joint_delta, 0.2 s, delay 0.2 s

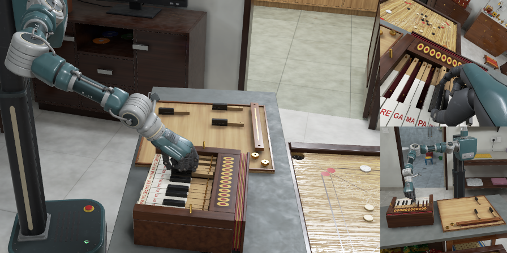R joints 49 94 -72 76 114 -30 -6, 455 -624 135, 9 16 -98, 93 -36 3, 34, tips 16 14 124, 22 83 126, 6 43 74, -10 40 66, -21 39 60. Torso joints 729. Base. Camera 310 -1855 960, 12 86 -49, 99 -12 2

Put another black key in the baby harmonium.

R493506490511514532502485t501507499i500492500m500500499r500500500l500500500 B500500500
